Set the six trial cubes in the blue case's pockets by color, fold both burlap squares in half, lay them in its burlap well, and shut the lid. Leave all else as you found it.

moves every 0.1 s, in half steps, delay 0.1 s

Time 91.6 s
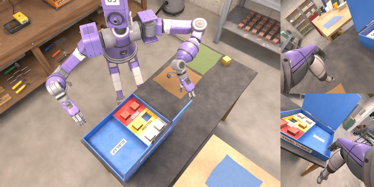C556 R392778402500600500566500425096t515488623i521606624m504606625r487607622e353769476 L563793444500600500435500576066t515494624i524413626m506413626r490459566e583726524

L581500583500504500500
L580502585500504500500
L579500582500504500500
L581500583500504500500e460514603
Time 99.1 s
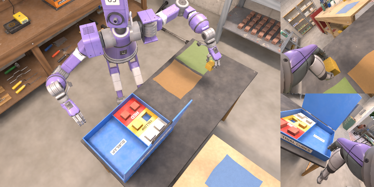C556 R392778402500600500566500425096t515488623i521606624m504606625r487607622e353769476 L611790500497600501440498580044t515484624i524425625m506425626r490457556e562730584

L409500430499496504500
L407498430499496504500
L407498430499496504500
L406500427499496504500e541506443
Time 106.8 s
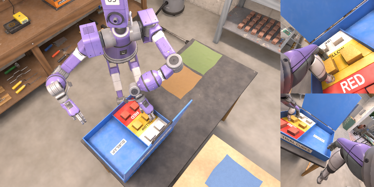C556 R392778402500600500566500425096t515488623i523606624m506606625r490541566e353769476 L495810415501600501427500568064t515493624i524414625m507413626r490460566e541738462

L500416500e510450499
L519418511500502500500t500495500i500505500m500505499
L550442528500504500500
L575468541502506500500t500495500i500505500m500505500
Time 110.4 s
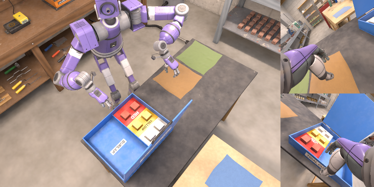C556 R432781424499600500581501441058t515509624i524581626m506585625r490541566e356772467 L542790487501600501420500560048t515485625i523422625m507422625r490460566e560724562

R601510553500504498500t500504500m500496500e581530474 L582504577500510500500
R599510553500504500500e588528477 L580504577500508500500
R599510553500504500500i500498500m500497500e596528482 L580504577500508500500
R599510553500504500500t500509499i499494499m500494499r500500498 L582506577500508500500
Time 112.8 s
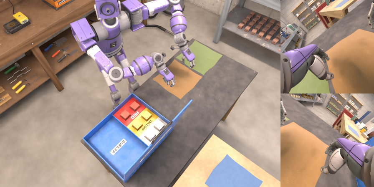C556 R536807478500600500572500430048t515515624i524578625m507579625r490541566e449761464 L575808518500600500429500570048t515485625i523422625m507422625r490460566e549730604

R498502500
hold
hold
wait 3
R498524498 L506524501500502500500
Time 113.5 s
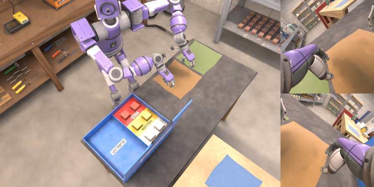C556 R536808478500600500572500430048t515515624i524578625m507579625r490541566e448761463 L575808518500600500429500570048t515485625i523422625m507422625r490460566e549730604

R496546497500502500500 L512546504
R497556495498504500500 L514556504500502500500
R499550496 L510550503
R498540498 L506540501
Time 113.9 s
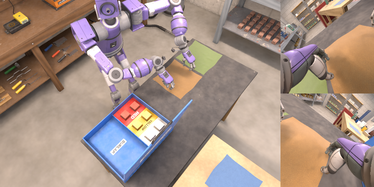C556 R535815477500600500571500429048t515515624i524578625m507579625r490541566e447765465 L576815518500600500429500571048t515485625i523422625m507422625r490460566e551730601

R498530500 L502530500
R500518500 L500518502500502500500
R500518500 Lt501498499m500499500
L502518502500500500500
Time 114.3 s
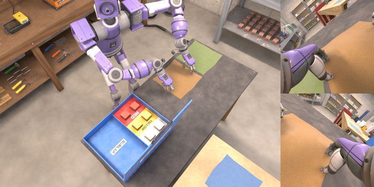C556 R535819477501600499570499429048t515515624i523578625m506579625r490541566e447767466 L577820518500600500430500571049t514486625i523421625m506422625r490460566e552731598

Lt502498499
Lt502496501
Rt501501501m500500501 Lt502497501m500500501
R500516500i501501500 Lt502493500i500503500m500502500r500500499
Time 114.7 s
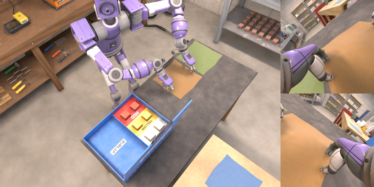C556 R535819477501600499570499429048t515515624i523578625m506579625r490541566e447767466 L577820518501600499430501571050t514487624i523422625m506422625r490460566e552731598

Rt501503501i501498500m500498501 L502516502t502488499i500505500m500505499r500500497
R500516500t500508500i500492500m500492500 Lt502480497i500509499m500509498
Rt500512500i500488500m500488500 Lt503474495i499512498m500511497r500500497
Rt500509500i500488500m500499500 Lt503473495i499514498m500508498r500500497
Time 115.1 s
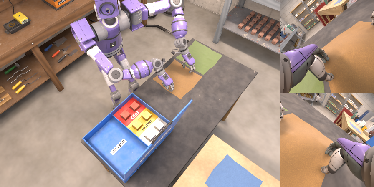C556 R535819477500600499570499429046t515515625i524576625m506578626r490541566e447767466 L577820518500600499430501571047t514486624i523422625m506427624r490460563e552731599

R498516500t501502499i500494500m500498499 Lt502481496i499516498m500507499
Rt501514498i499498499m500493498r500500498 Lt501491498i499515498m500506499r500499497
Rt502523495i499495498m500488497r500500497 Lt500494499i499516498m500506500r500499497
Rt503529493i498492497m500486496 Lt498512505i501497500m500497503r500500506
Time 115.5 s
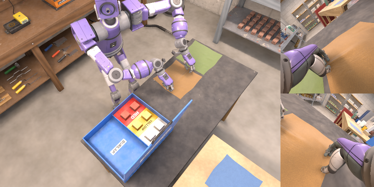C556 R535819477500600500571500429040t514515624i524565625m506576625r490541566e447767466 L578820517501600498430502571011t517458619i523426625m506437622r490460560e552731598

Rt504528494m500491498r500500497 Lt498511506i501496501m500499504
Rt504525494i499494499m500494499r500500497 Lm500500503
Rt502516496i500495499m500496500 Lt500504502i500500501m500499501
Rt501507498i500495500m500495499r500500497 Lt501494498i500506499m500505498r500500499
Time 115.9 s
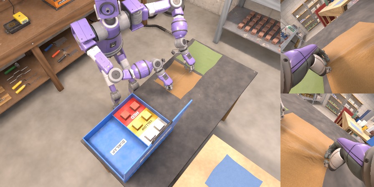C556 R535820477500600500571500429003t516541619i522557622m506562622r490541562e447767466 L577820518501600498430502571016t515463623i523426625m506437625r490460566e552731599

Rt500508498i500495500m500495500 Lt502484494i499510498m500509496r500500497
R502502500t500509497i500494499m500495499r500501497 L502502498500500500500t502481492i499513498m499511496
Rt500510497i499493499m500496500r500501497 Li499512498r500500497
Rt501512496i499492498m500496499 L500500500t500493497i500509498r500500497
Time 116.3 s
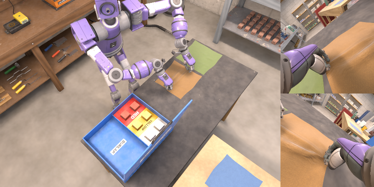C556 R535820477501600499570499429000t517542620i523555623m506556622r490541559e447767466 L578820517501600498430502571000t517451619i523431624m506445622r490460563e552731599

R500504500i499492498m500496499r500501498 Li500506498m500503499
Rt501514495i499491497m500495499 Lt500495499r500500497
R500506500t500509497i499493498m500498500r500501499 L500502502t499499500i499504499m500501500
R498508500502500500500t500508497 L499506506504500503500t499500501m500501501r500499497
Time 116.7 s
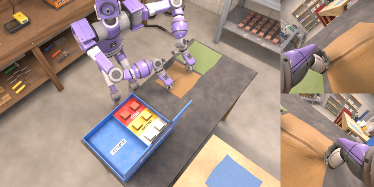C556 R535820477500600499570499429000t517542621i523554624m506554622r490542556e447767466 L577820517501600498430502571000t518447618i523436624m505448621r490460560e552731599

R496510499t500508498i499494499m500499500 L497508506t499501501i500503500
Rt500507498 Li500503500m500500501r500499498
Lt499501501m500501500r500499498
Ri499493498m500498500 L500506502r500499499
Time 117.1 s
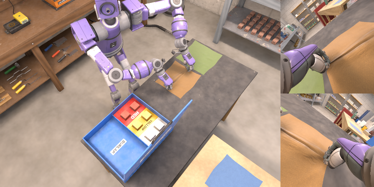C556 R535819477501600500570499429000t517541622i523553625m506554623r490543555e447767466 L577820518501600499430501571000t517448619i523436624m505448623r490458557e552731599

R498510500i499494498 Lt499501501r500499499
R498508502t499507498 L500504502
L500502502
R498506502
Ri498493498 L500502502
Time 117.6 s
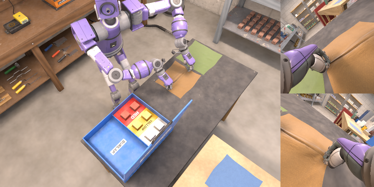C556 R535819477501600500570499429000t517541622i524553625m506553623r490543555e447767466 L577820518500600500430501571000t517448619i523436624m505448623r490457556e552731599

R498504500 L500500500t499501501
hold
R498504500 L500500500
Rt500508497m500498499
Li500503499
hold
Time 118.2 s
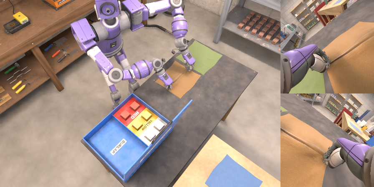C556 R535819477501600500570499429000t517541623i523553626m506553623r490543555e447767466 L577819518500600500430500571000t517449620i523437624m505448623r490457556e552731599

R500502500 L498500500
R500500500 L498498498
R500498500 L498494498
R502492502 L498492498
R502486502 L498488498
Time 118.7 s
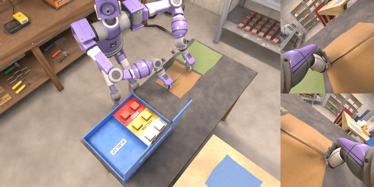C556 R535819477500600500570500429000t516541623i523553626m506553623r490543555e447767466 L577818518500600500430500571000t517449620i524438624m505448623r490457556e552731600

R502480502 L500482500
R500476500 L500476500
R500470500 L500470500t499500500
R500474500 L500474500t498511505i500497502m501496503r500502508
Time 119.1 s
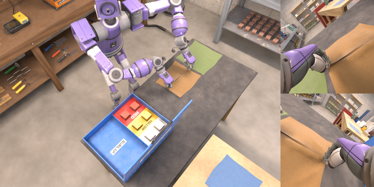C556 R535814477500600500570500429000t516541623i523553626m506553623r490543555e447766465 L577814518500600500430500571000t517449620i523438624m505448623r490457556e551730601

R500486500 L500486500t498507505i500500502m501500503r500503511
Lt498507503i500502501r500502509
Li500505500m500503501
Lt499500500i500506500m500502500
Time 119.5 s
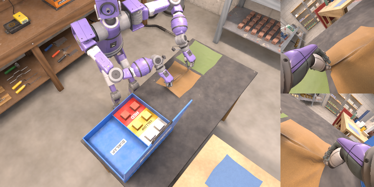C556 R535812477500600500570500429000t516541623i523553626m506553623r490543555e448765465 L577811518500600500430500571000t516457624i523439626m506448626r490460566e550730603

Lt499500500i500505500
Li500506500
Li500506500
R500500500t500505498i499496498m499500500r500500501 L500500500t499507500i500498500m500493500
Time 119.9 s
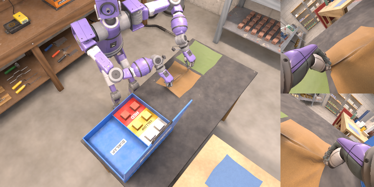C556 R535812477500600500570500429000t516541623i523553626m506553623r490543555e448765465 L577811518500600500430500571000t516457625i524445626m506449626r490460566e550730603

Rt499494501i501507500m500509502r500499504 Lt499512500i500489500m500487500
Rt499481502i500516501m500520502r500497507 Lt499517500i500486500m500483500
Rt499476502i500518500m501521501r500499506 Lt500518500i500483500m500483500
Ri500517500r500499506 Lt500515500i500487500m500487500
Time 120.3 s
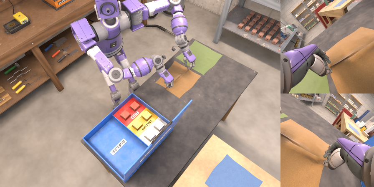C556 R535812477500600500570500429019t515530624i524563626m506567625r490541561e448765465 L577811518500600500430500571021t515471625i524435626m506434626r490460566e550730603

Rm500506500r500500504
Rt500497500
hold
hold
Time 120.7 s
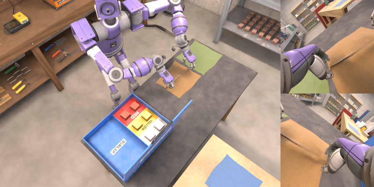C556 R535812477500600500570500429044t515517624i524576626m506576625r490540566e448765465 L577811518500600500430500571044t515483625i524424626m506424626r490460566e550730603

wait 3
R500508500 L498508498
R498520498 L493524495
R498530498 L491534495
R498530498 L495532495
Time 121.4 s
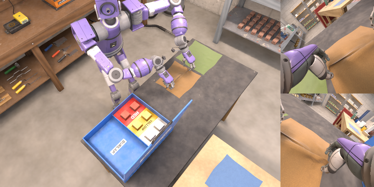C556 R535814477500600500570500429044t515517624i524576626m506576625r490540566e447765465 L576814517500600500430500571044t515483625i524424626m506424626r490460566e551730602

R500528500 L498528498
R500524502 L498526498
R500518500 L498520500
Lm500499500
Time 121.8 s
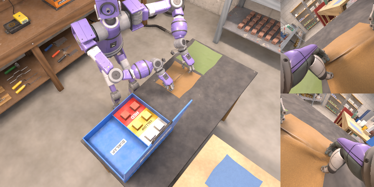C556 R535819477501600500570500429044t515517624i524576626m506576625r490540566e447768467 L575819517500600500430501571044t514484625i523425626m506424626r490460566e552731598

Lt501499500
Li500499500
Li501499499
Rt500507500i500494500m500495500 Lt501494500i500507500m500506500
Rt500512500i500488500m500489500 Lt501488500i500512500m500512500
Rt500513500i500487500m500488500 Li500512500
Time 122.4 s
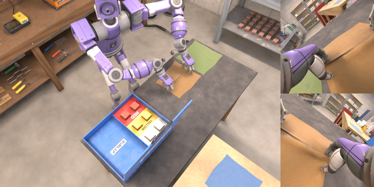C556 R535819477501600500570500429044t515517624i524576626m506575625r490540566e447768467 L575819517500600500430500571044t514483624i524425625m506424625r490460566e552731598

Rt500503499i500497499m500495500 Lt501497499i500504499m500503499
Rt501511498i499491498m500497499r500500499 Lt502487497i499507498m500507497r500500498
R498512502500500502500t502518496i499486497m500493498r500500497 Lt503480495i499510497m500510496r500500497
R498510500t502523494i498483497m500491497 Lt503478494i499512497m500511497
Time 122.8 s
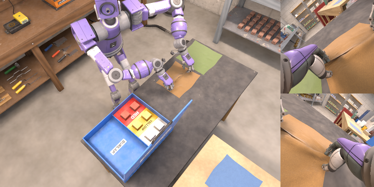C556 R535819477501600500570499429030t514524624i524572626m506565625r490541565e447768467 L575820516501600500430501571030t514477624i524433625m506431625r490460566e552731598

Rr500500497 Lt501486496r500500497
Rt501510497i498487497m500495498r500500497 Li499510498r500500497
Lt500497500m500502500
Ri499490497m500496499r500500497 Lt500497500i498509498m500503500r500499497
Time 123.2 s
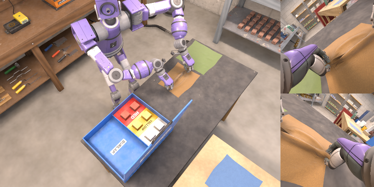C556 R536819477501600499570499429001t517544620i523563625m506557622r490541562e447768467 L576820516501600499430501571002t516456619i524438624m506441622r490460562e553731598

Rt500505498i499490497m499496499 Lt500496500i498509498
Rt500504499r500501497 Lt500495499i498510498m500504500r500499497
Rt499502499i499492498m500497499 Lt500497499i499510498r500499497
Rt499501500r500501498 Lt500497499
